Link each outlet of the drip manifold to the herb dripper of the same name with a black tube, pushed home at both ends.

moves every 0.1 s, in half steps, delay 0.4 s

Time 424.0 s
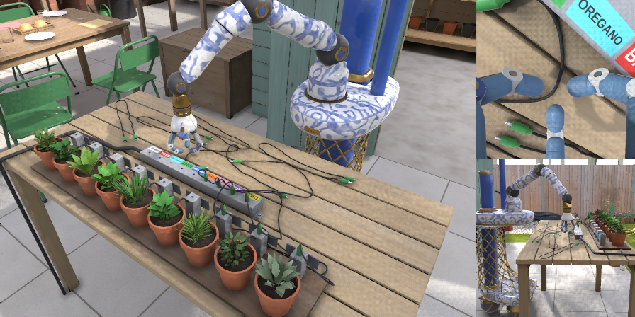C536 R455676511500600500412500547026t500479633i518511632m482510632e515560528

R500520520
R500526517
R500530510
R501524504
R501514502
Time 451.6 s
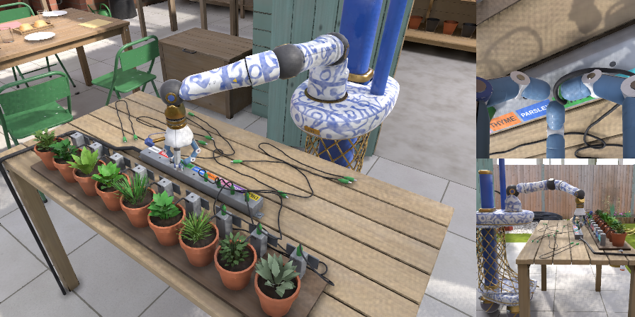C536 R455669479500600500504500600026t500478632i518510631m482510632e534587488

R510472515
R516466518502506499500
R519464523502518499500
R526464536500544500500
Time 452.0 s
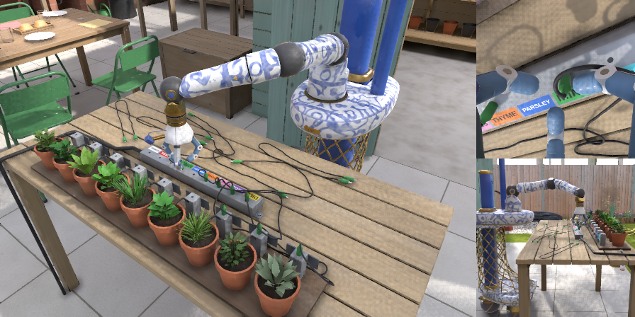C536 R456665480500600499504501600034t500475633i522512633m479512633e535584487

R534464547500568500500
R538476549500582497500e535482487
R537490548502586496500e528496487
R533500545502586496500e525502487
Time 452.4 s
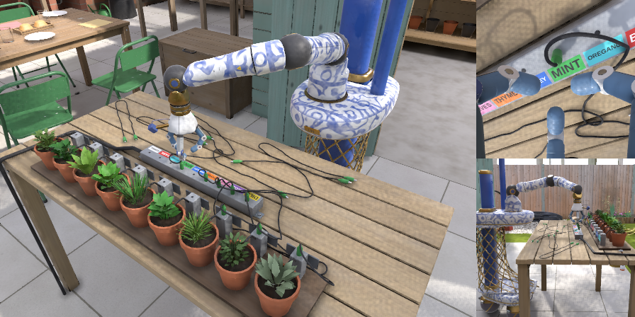C536 R460658486500600499521501598033t500476633i521512632m479512633e540578486

R533506545500586497500e522506486
R531514544502586499500
R533520543502586499500
R532528541500584497500
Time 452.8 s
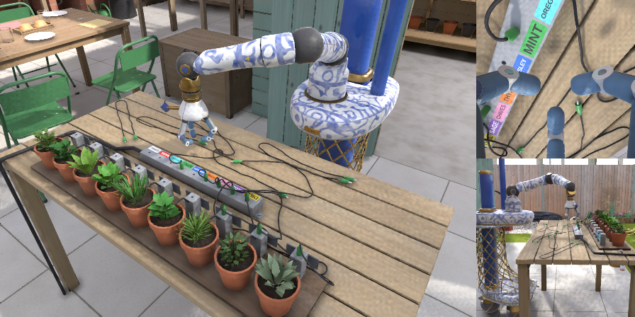C536 R467654495500600499569500572033t500476633i521512632m479512633e546575484

R528534539500584497500e507524490
R527542537502584496500e506532488
R526548533502578499500e505530489
R517546524502554499500e500526493
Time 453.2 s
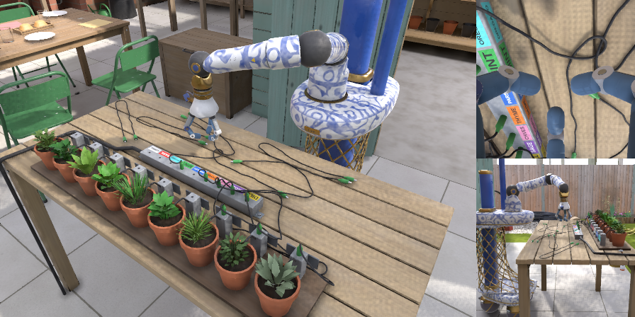C536 R475657504500600499599500515033t500476633i521512632m479512633e551576481

R510536515502526499500e495524496
R503520505500510500500
R501506502500502500500
hold
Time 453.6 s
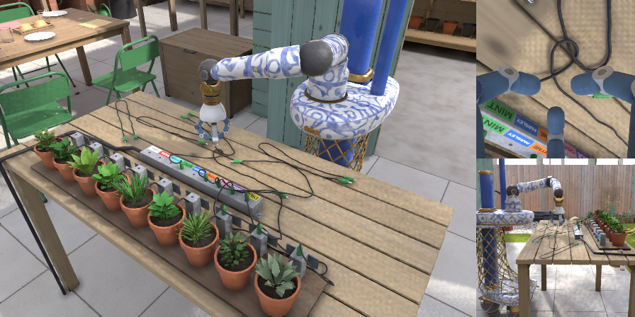C536 R480667512500600500590500456033t500476633i521512632m479512633e552582479

hold
B500499500
B502493500
B505480500
B508466500
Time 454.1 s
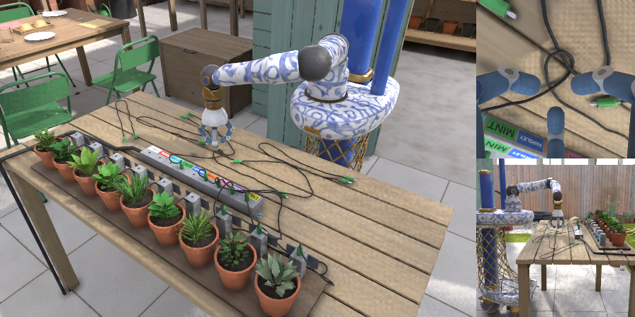C536 R481671513500600500587500450033t500476633i521512632m479512633e551585478

B510456500
B512448500
R500500500 B513443500
B513443500
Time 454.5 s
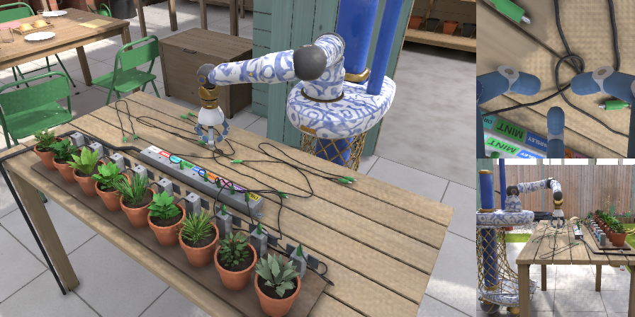C536 R476671515500600500587500450033t500476633i521512632m479512633e548585480

B513446500
B511453500
B509463500
B506475500
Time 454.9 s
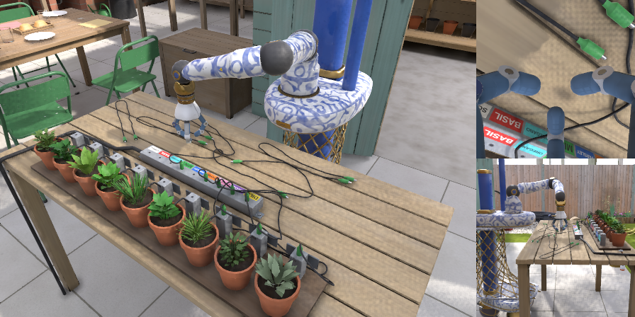C536 R451671527500600500587500450033t500476633i521512632m479512633e521585492

B502490500
hold
hold
hold
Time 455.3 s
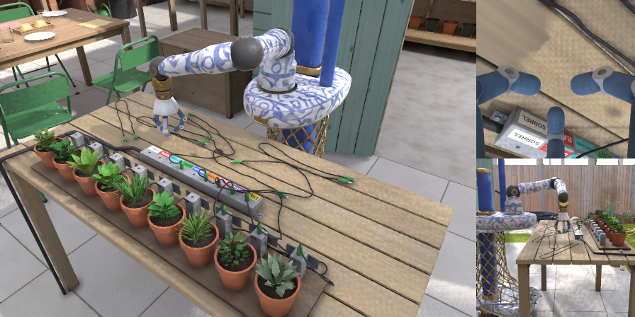C536 R436671534501600500587499450033t500476633i521512632m479512633e508585498

hold
hold
R519500489
R540500474
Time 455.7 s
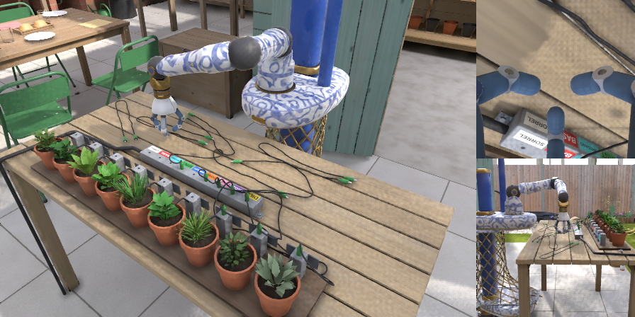C536 R435671534501600500587499450033t500476633i521512632m479512633e506585499

R566500455
R588500441e599490476
R600498433e614492480
R601498432e613490490
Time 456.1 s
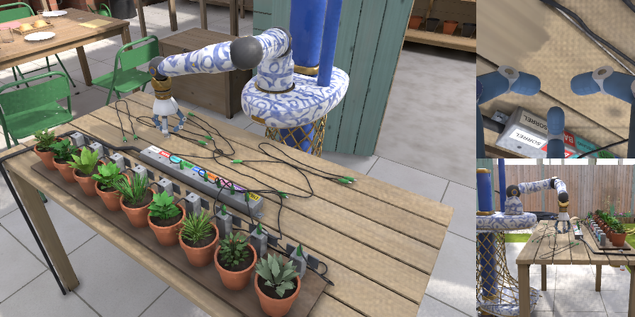C536 R440671532500600500587500450033t500476633i521512632m479512633e510584498

R598498434e610488500
R601498435500500497500e609488508
R601496435e609492515
R600496433
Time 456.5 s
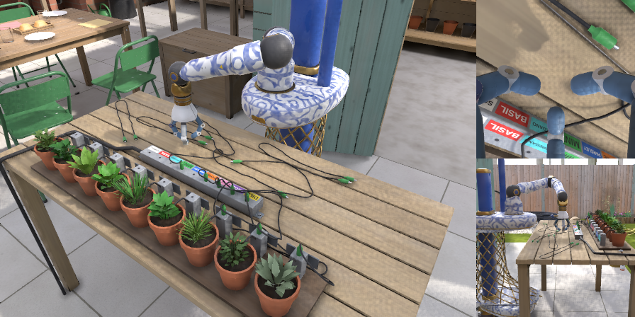C536 R460670517499600500587500450033t500476633i521512632m479512633e534581494

R600496433
R598498434e591496534
R597498436e584504535
R598498434e578500540
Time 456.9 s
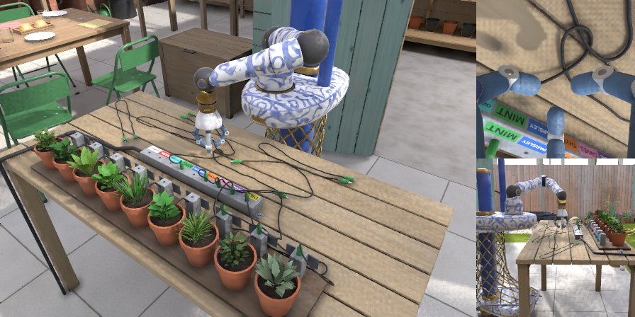C536 R479670504500600500587500450033t500476633i521512632m479512633e553580495

R599500436e568500540
R600504433e560504538
R598508434e552510534
R593514438e543516529
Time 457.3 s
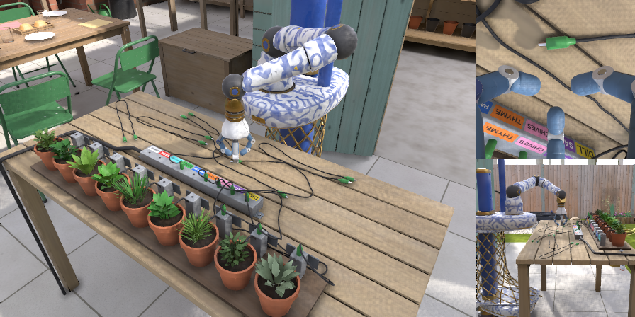C536 R503669488499600500587501450033t500476633i521512632m479512633e578579505

R567518457
R535520477
R513512491
R502504496
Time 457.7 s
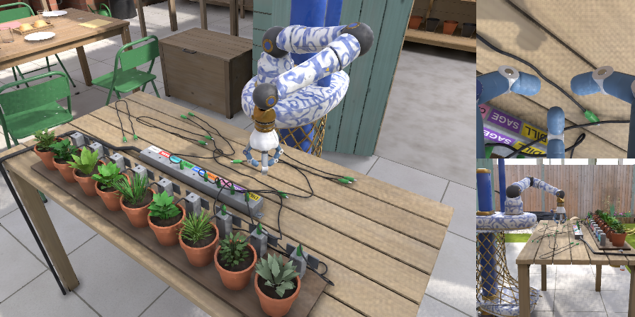C536 R522671475499600500587501450033t500476633i521512632m479512633e588580511

hold
hold
hold
hold
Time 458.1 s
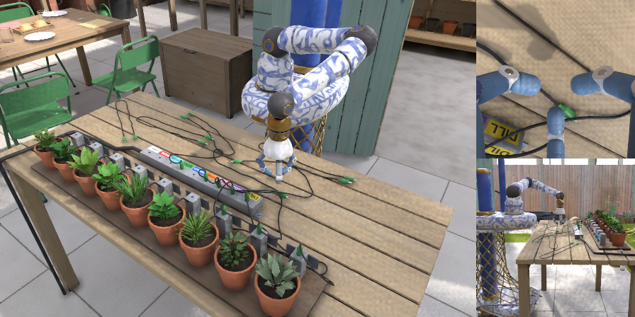C536 R529674470500600500587500450033t500476633i521512632m479512633e592583514

R498500497t500502499i497499499m503498499
R495502489500498500500t500509495i488494493m512493493
R490504483500494500500t500502499i497499499m503498499
R486506478500490500500t500508496i489494493m511494493
R486508478500486500500t500497503i505503504m495503504
R489510478500486500500
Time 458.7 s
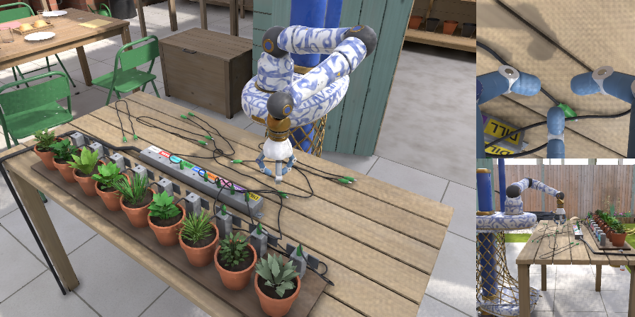C536 R529674469500600500587500450032t500476632i521512632m480512633e592583514

R493510483500490500500t500495503i507504505
R499510491
R504512492
R507518490
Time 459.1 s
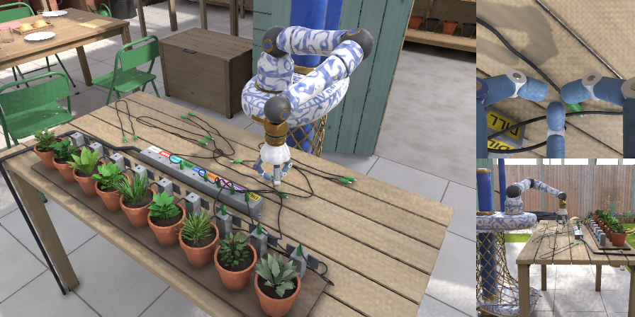C536 R526676465500600500590500456014t500483629i512507628m488507628e588584510

R509520489
R510518490m499500500
R510514493
R507510493e502514499
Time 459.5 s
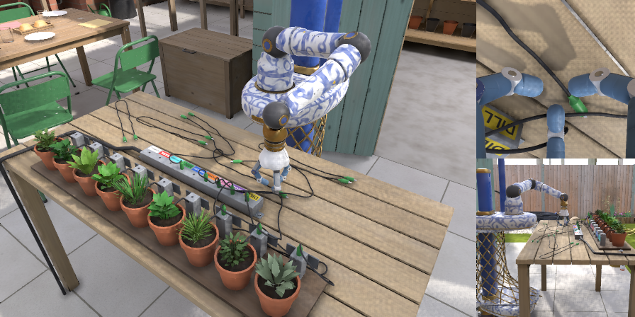C536 R526678462500600500592500461027t500478632i519511633m482511633e587586508

R504508495500498500500
R503506498m499502500
hold
R502506499
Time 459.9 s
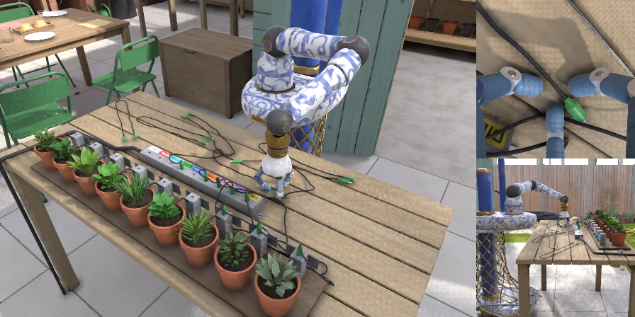C536 R528682460500600500592500460028t500478632i519511633m481510633e587588508

Rt500500501m499502501
hold
Rm499503502
Rt500499502
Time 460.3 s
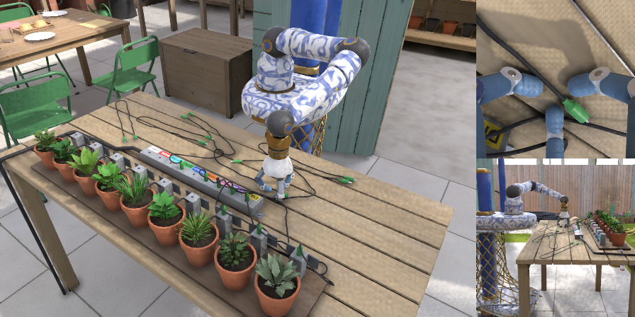C536 R528683459500600500592500461027t500478632i519510632m481510632e587590508

Ri500502502
hold
hold
hold
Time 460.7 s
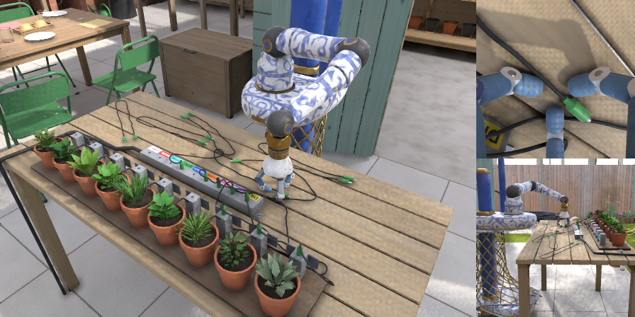C536 R528683459500600500592500461028t500478632i519510632m481510632e587590508

Rm500502502
Ri501503502
hold
hold
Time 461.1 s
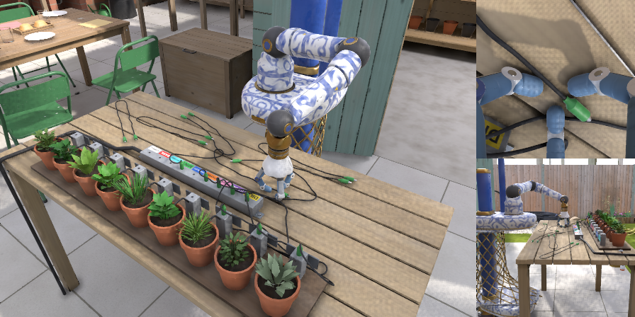C536 R528682459500600500592500461028t500478632i519510632m481511632e587590508

R502506499
R503504498
hold
Ri502502501m499502501
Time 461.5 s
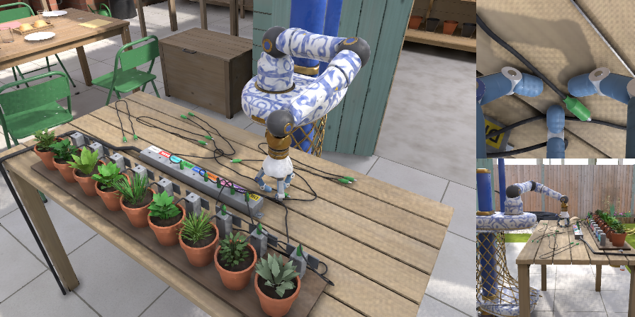C536 R528682459500600500592500461027t500478632i519511633m481511633e587589508

hold
Rm498502501
Rt500502500i498499500m502499500
Rt500505500i496497500m504497500
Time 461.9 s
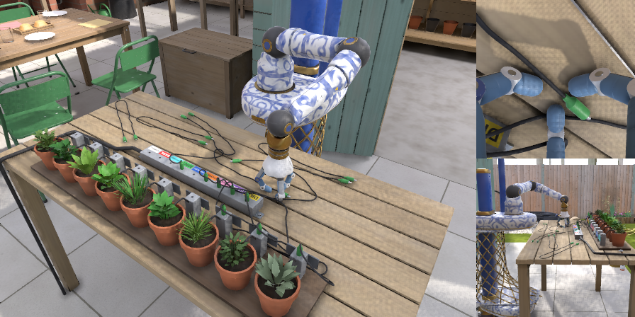C536 R528682459500600500592500461028t500478633i519512633m482511633e587589508

hold
Rt500504500i496497500m505498500
Rt500503500i496497500m505498500
Rt500503500i496497500m505498500
Rt500504500i496498500m504498500
Rt500504500i496498500m504498500
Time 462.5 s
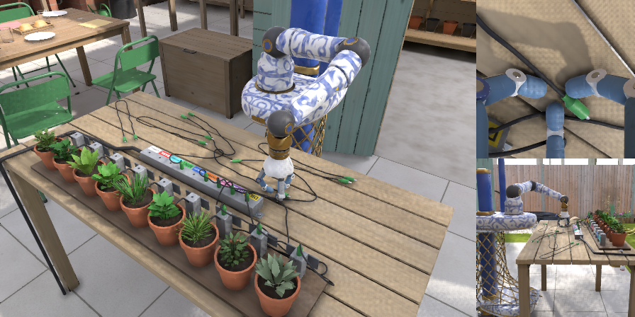C536 R529682459500600500592500461019t500483632i515509633m485508633e587589508

Rt500504500i496498500m504498500
Rt500504500i496497500m504498500
Rt500504500i496497500m505498500
Rt500505500i500499500m500501500
